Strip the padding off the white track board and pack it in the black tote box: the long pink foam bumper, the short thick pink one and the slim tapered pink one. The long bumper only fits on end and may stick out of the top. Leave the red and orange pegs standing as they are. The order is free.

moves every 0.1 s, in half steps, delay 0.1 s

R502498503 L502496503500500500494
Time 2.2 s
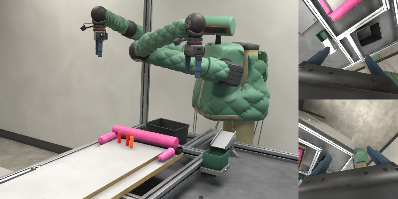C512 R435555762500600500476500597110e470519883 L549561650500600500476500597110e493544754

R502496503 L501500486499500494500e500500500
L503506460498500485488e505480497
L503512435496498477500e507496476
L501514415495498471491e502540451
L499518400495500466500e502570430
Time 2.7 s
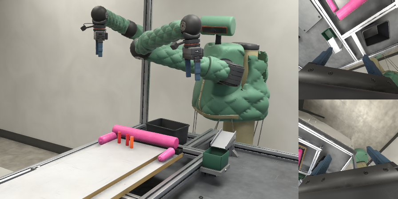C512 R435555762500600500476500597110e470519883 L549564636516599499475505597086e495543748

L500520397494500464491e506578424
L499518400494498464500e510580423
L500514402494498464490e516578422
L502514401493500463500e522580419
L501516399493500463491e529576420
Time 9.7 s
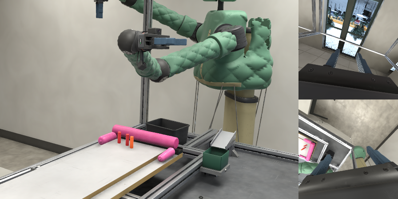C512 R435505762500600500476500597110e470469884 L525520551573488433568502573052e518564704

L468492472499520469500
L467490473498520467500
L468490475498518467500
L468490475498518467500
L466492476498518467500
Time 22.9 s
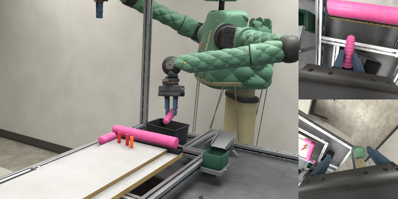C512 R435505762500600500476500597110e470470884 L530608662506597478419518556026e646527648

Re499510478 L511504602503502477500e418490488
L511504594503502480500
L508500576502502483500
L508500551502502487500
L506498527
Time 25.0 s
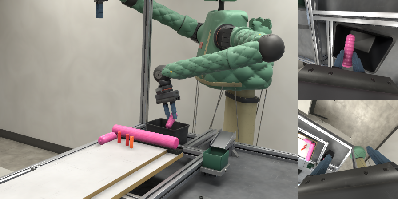C512 R435505762500600500476500597110e470470884 L534625683525595481425531558026e629528646

L514592492
L512584493
L513576495
L511560499
L508542498
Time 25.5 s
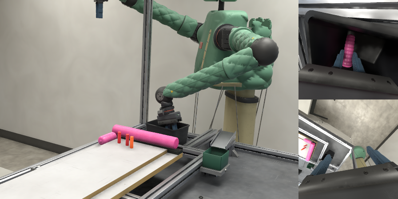C512 R435505762500600500476500597110e470470884 L537647681525595481425531558026e623531646

L506534499
L506528499500500500513
L503514501
hold
hold
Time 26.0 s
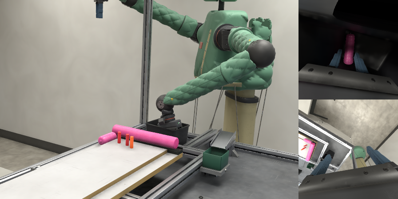C512 R435505762500600500476500597110e470470884 L537654680524595481425531558039e621533646

hold
hold
L497468504
L495438507e502484499
L491412509
L490396510
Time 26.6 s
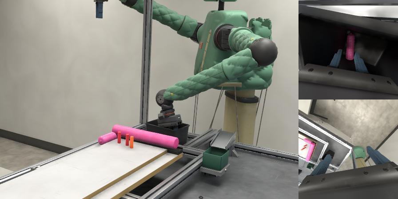C512 R435505762500600500476500597110e470470884 L536643681524595481425531558039e625530646

L490388510498498501500
L488386511497500502500
L482388505491500505500
L471396498487500510504
L444424481485502510500e461482496
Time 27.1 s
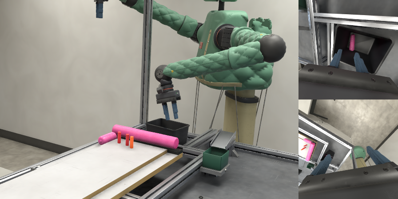C512 R435505762500600500476500597110e470470883 L531614682519595475423530557039e631526646

L418454463484502509507e433482498
L403476453484500509500e415486499
L399490446485500510504e414488502
L402496447485502510500e415490504
L399494446483502511504e416490505
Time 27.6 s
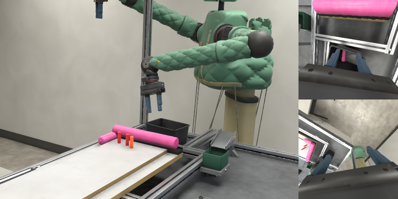C512 R434505762500600500476500597110e470470883 L509608671512593464421531553050e618523646

R506494506 L402494447483502511500e415494508
L403496449486502512504e413496512
L399500446486502512500e408500515
L400504448485502510503e407502518
L407510451485502510500e410508520
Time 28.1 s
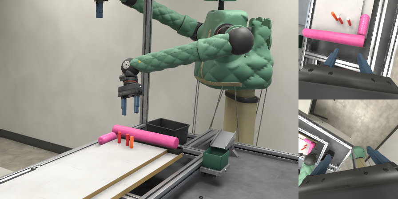C512 R435505762500600500476500597110e470469884 L479608654503587451419530550061e594520649

L413512455486502512500e418510521
L437508464489502509500e435510518
L456502479492502507500
L481500490
hold
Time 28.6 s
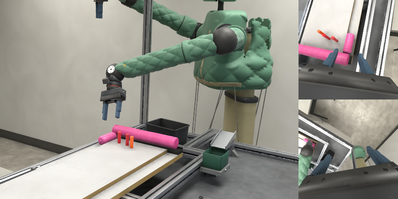C512 R435505762500600500476500597110e470470884 L463611646497583444418529549061e583521652

L501496502
hold
L500502500
L503520489
L503538477500502500500
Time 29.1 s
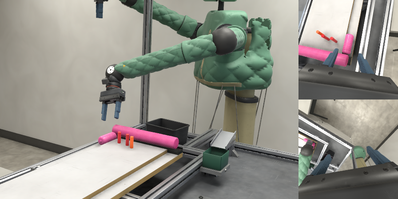C512 R435505762500600500476500597110e470470884 L463613645496583444418529549061e582522652

L506552469
L506552469500502500500e473522508
L504546475
L502532478
L501528481
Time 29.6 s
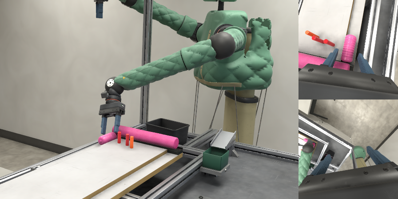C512 R435505762500600500476500597110e470470884 L463627637496583444418529550061e581527652

L500524484
L499512494
L502502499
hold
L504494503498502501496
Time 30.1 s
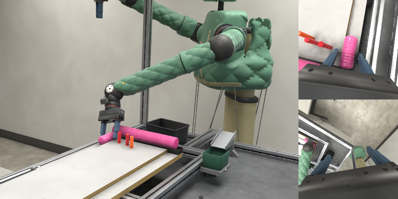C512 R435505762500600500476500597110e470470884 L463631634496583444418529550061e580529653

hold
L501496502500500500500
L501496502500500500496
L502496503500500500500
L502496503500500500496
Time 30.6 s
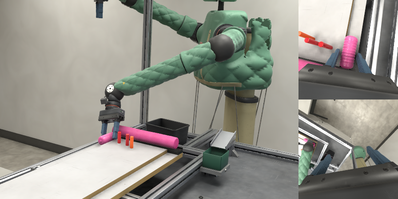C512 R435505762500600500476500597110e470470884 L463631634495583444419529550052e580529652

hold
L501496502500500500496
hold
L504496503500500500496
hold
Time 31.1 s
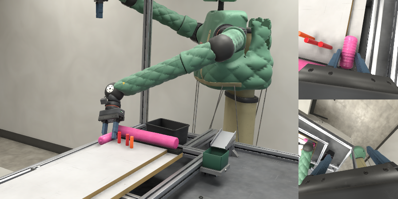C512 R435505762500600500476500597110e470470884 L463631634495583444419529550040e580529652

L501494502500500500496
hold
L502496503498500501496
hold
L504496503500500500500
